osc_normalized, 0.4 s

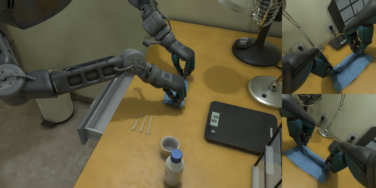R 683 -86 931, 20 15 -97, 92 32 24, 0, tips 15 37 125, 22 50 126, 5 49 126, -13 47 122. L 665 38 932, 24 -7 -97, -97 0 -25, 0, tips 14 -39 125, 22 -51 126, 4 -46 124, -13 -47 122. Base. Camera 865 -679 1561, -34 62 -71, 88 48 0

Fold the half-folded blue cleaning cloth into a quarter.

[-0.003, -0.009, 0.085, 0.030, -0.091, 0.056, 1.00, 0.000, 0.000, 0.000, 0.000, 0.000, 0.000, 0.000, 0.000, 0.000, 0.000, 0.000, 0.000, -0.002, -0.002, 0.085, 0.007, -0.087, 0.063, 1.00, 0.000, 0.000, 0.000, 0.000, 0.000, 0.000, 0.000, 0.000, 0.000, 0.000, 0.000, 0.000, 0.000, 0.000, 0.000]
